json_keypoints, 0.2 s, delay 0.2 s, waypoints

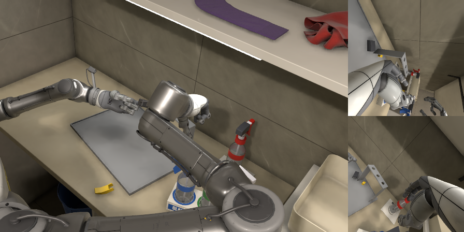R 642 -87 300, 25 -9 -96, 92 34 20, 48, tips 13 19 134, 26 83 135, 7 83 135, -11 44 71. L 628 177 226, 9 -90 42, -77 20 60, 14, tips 15 -29 134, 16 -72 136, 7 -47 80, -11 -43 71. Base. Camera 29 -606 976, 55 55 -63, 75 -65 10
{"right": {"points": [611.9, -75.7, 415.9, 610.6, -98.2, 293.3, 672.6, -75.3, 307.0], "thumb": [13.4, 19.1, 133.7], "index": [25.6, 83.0, 135.3], "middle": [7.0, 82.5, 135.3], "ring": [-11.1, 43.6, 70.9]}, "left": {"points": [617.5, 285.0, 176.0, 615.3, 180.2, 236.7, 641.6, 173.3, 216.3], "thumb": [15.1, -29.3, 134.1], "index": [16.1, -72.5, 135.7], "middle": [7.0, -46.7, 79.8], "ring": [-10.7, -43.5, 71.2]}, "base": [0.0, 0.0, 0.000]}

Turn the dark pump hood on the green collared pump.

{"right": {"points": [642.6, -172.9, 412.5, 619.4, -178.3, 291.1, 679.4, -174.9, 294.4], "thumb": [13.7, 23.5, 133.7], "index": [25.6, 78.6, 135.4], "middle": [7.0, 79.3, 134.8], "ring": [-11.1, 43.4, 70.4]}, "left": {"points": [617.5, 285.4, 176.4, 615.3, 180.5, 237.1, 641.6, 173.7, 216.7], "thumb": [14.9, -29.6, 134.1], "index": [15.9, -72.2, 135.6], "middle": [6.9, -46.6, 79.8], "ring": [-10.7, -43.4, 71.0]}, "base": [0.2, 0.1, 0.000]}
